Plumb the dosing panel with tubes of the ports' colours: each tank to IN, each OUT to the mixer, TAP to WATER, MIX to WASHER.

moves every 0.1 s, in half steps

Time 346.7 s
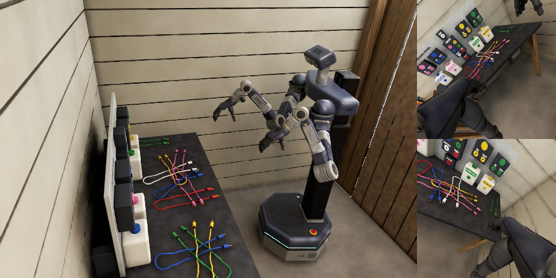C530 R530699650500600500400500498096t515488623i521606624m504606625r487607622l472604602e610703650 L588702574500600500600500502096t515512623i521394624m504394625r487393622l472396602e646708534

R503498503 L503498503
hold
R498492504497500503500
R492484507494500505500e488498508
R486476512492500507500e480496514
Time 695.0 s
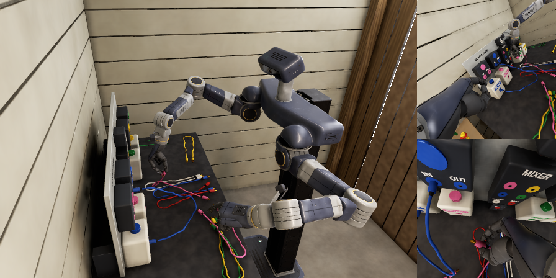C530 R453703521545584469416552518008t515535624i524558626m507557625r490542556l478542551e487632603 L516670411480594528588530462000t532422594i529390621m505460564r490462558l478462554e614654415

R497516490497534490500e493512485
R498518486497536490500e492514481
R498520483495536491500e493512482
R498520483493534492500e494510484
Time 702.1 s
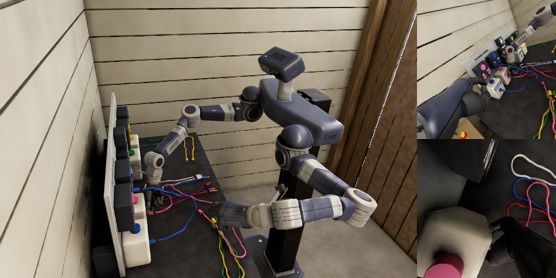C530 R439737492494562422501578562016t516534624i523564625m507564625r490541566l478539559e483657575 L516670411480594528588530462000t532422594i529390621m505460564r490462558l478462554e614654415

R527500501490514495500t499498500i501498500m499497499r500500501l500500501
R528498502489514493500t499498500i500499500m500498499r500500501
R524498503490512495500t500508498i499495499m500495498r500500499l501500500
R511500501495508497500t502520493i498490497m500491496r500500497l501500497
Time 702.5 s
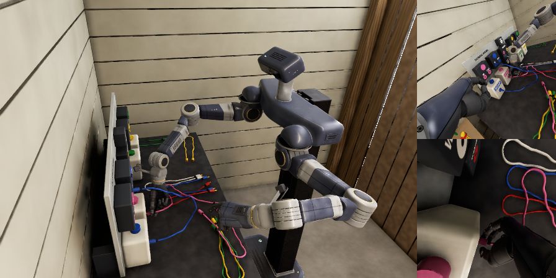C530 R443737491488557419510582556013t515535623i524564625m506562624r490540566l478539559e482657580 L517670411480594528588530462000t532422594i529390621m505460564r490462558l478462554e614654415

R502502499t503523491i498487496m499490496
Rt502514494i498489496m499494497r500500497l501500497
R500500503t501506498i499492497m500499500r500500497
Rt501498501i500496499m501503502l501501498
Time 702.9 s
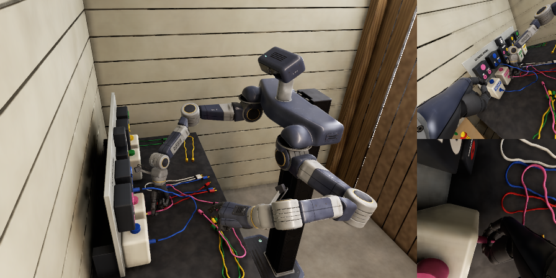C530 R443737490488557418511582556000t515544621i523562625m505554621r490540562l479539556e482658580 L516670411480594528588530462000t532422594i529390621m505460564r490462558l478462554e614654415

Rt501497502i500497500m501504503r500500497l500500498
Rt502504499i499494499m500500501l500500498
Rt502510497i499492498m499496499r500501497l500500498
Rt502511496i499491497l500501498
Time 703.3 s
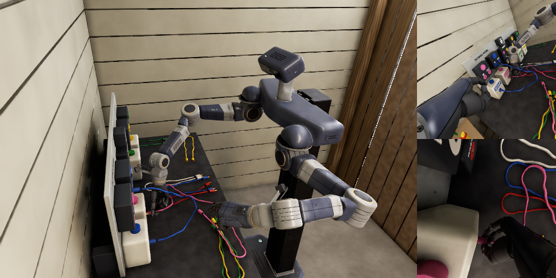C530 R443737491488557418511582556001t515542622i523561625m506555623r490540559l479539553e482658580 L516670411480594528588530462000t532422594i529390621m505460564r490462558l478462554e614654415

Rt502512495i499490497m500496498r500501498
Rt503515494i498488496m500495498r500501498l500501499
Rt503518492i498486495m500494497l500501499
Rt504521490i498484495m500493497r499501499
